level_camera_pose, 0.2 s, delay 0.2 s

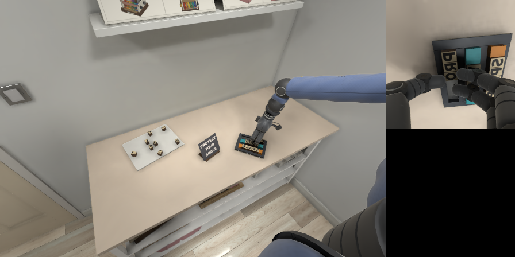R 369 781 704, -14 99 3, -53 -5 -85, 14, tips 0 -20 159, 15 19 160, -15 14 159. Camera 811, 0 70 71, 100 0 0
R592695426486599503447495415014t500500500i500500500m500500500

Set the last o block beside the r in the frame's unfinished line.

R592695426486599503447495415017t500498500i500502500m500502500
